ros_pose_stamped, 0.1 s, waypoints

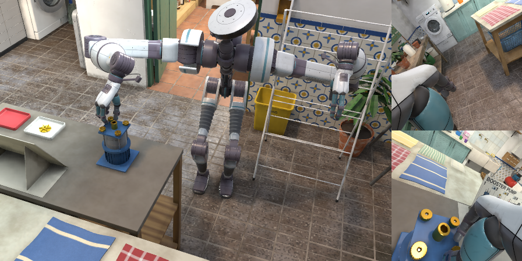R 673 -446 210, 0 0 -100, 86 -50 0, 14, tips 30 32 154, 23 78 155, 8 54 93. L 417 528 257, 0 0 -100, -100 0 0, 119, tips 21 14 152, 30 -130 154, 6 -130 154. Base. Camera 1956 126 1253, -77 -11 -63, -17 98 4
right_pose: {position: {x: 0.6733, y: -0.4457, z: 0.2103}, orientation: {x: -0.867, y: -0.498, z: 0.000, w: 0.000}}
right_gripper: {position: 0.0136}
right_thumb: {thumb_x: 0.0297, thumb_y: 0.0323, thumb_z: 0.1541}
right_index: {index_x: 0.0234, index_y: 0.0781, index_z: 0.1546}
right_middle: {middle_x: 0.0084, middle_y: 0.0545, middle_z: 0.0930}
left_pose: {position: {x: 0.4167, y: 0.5284, z: 0.2574}, orientation: {x: 0.707, y: -0.707, z: 0.000, w: 0.000}}
left_gripper: {position: 0.1190}
left_thumb: {thumb_x: 0.0214, thumb_y: 0.0135, thumb_z: 0.1519}
left_index: {index_x: 0.0299, index_y: -0.1296, index_z: 0.1536}
left_middle: {middle_x: 0.0058, middle_y: -0.1301, middle_z: 0.1545}
base: {forward: 0.0000, left: 0.0000, turn_left: 0.000}

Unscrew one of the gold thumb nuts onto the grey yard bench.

right_pose: {position: {x: 0.6571, y: -0.4689, z: 0.2103}, orientation: {x: -0.865, y: -0.501, z: -0.002, w: -0.002}}
right_gripper: {position: 0.0085}
right_thumb: {thumb_x: 0.0197, thumb_y: 0.0383, thumb_z: 0.1531}
right_index: {index_x: 0.0232, index_y: 0.0776, index_z: 0.1543}
right_middle: {middle_x: 0.0083, middle_y: 0.0541, middle_z: 0.0930}
left_pose: {position: {x: 0.4158, y: 0.5273, z: 0.2583}, orientation: {x: 0.707, y: -0.707, z: 0.000, w: 0.000}}
base: {forward: -0.0003, left: 0.0001, turn_left: -0.001}
